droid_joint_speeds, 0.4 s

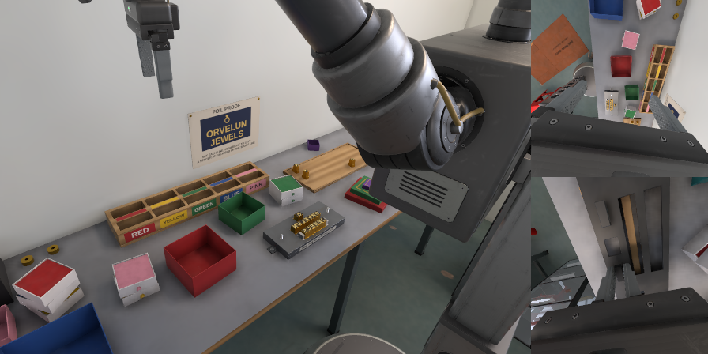R joints 64 85 -120 71 -35 14 -3, 240 -743 28, 0 0 -100, 100 -6 0, 16. L joints 157 40 -143 104 -79 44 -151, 447 401 527, 0 0 -100, 96 -27 0, 110. Torso joints 844. Base. Camera -70 665 703, 57 -60 -55, -70 -71 4

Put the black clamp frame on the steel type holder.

[0.04, 0.03, 0.02, 0.03, -0.06, -0.02, -0.03, 1.00, 0.00, 0.00, 0.00, 0.00, 0.00, 0.00, 0.00, 0.00, 0.000, 0.000, 0.000, 0.000]
